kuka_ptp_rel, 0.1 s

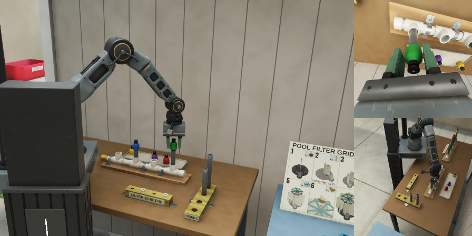R joints 68 39 102 0 39 -66, 233 -431 170, 0 0 -100, 3 100 0, 38. Torso joints 590. Base. Camera -1204 -368 774, 95 -5 -31, -4 -100 3

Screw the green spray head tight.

PTP_REL {A1 -0.13, A2 -0.11, A3 0.27, A4 -0.22, A5 -0.37, A6 -10.00}
